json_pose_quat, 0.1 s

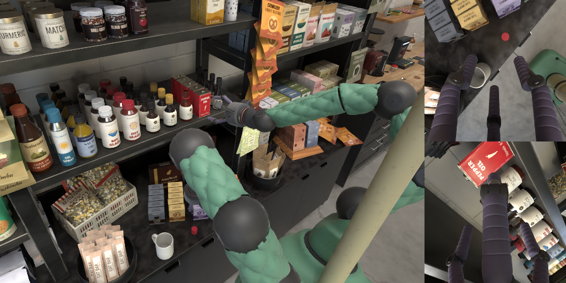R 607 -137 644, 95 0 -31, -31 7 -95, 82. L 533 25 296, 35 -19 -92, -44 -90 2, 54. Camera -100 497 1203, 60 -53 -60, -63 -78 5
{"right": {"position": [0.607, -0.137, 0.644], "rotation": [0.427, -0.553, 0.592, -0.402], "gripper": 0.082}, "left": {"position": [0.533, 0.025, 0.296], "rotation": [0.056, 0.953, -0.221, 0.198], "gripper": 0.054}}

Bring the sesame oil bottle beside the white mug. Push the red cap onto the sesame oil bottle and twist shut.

{"right": {"position": [0.626, -0.118, 0.628], "rotation": [0.404, -0.566, 0.554, -0.457]}, "left": {"position": [0.558, -0.001, 0.237], "rotation": [0.041, 0.974, -0.162, 0.152]}}
